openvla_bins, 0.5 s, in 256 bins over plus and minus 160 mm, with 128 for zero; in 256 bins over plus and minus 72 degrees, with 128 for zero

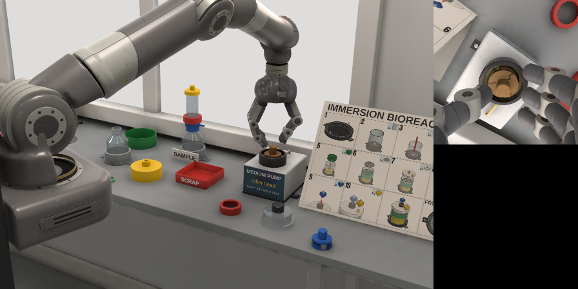R 155 -23 1577, -2 93 36, -100 0 -4, 34, tips 0 -28 174, 30 28 177, 0 29 177, -30 28 177. Camera 725, 1 -93 -36

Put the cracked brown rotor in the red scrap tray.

131 147 142 128 128 128 64 128 124 130 128 129 129 128 128 129 128 130 129
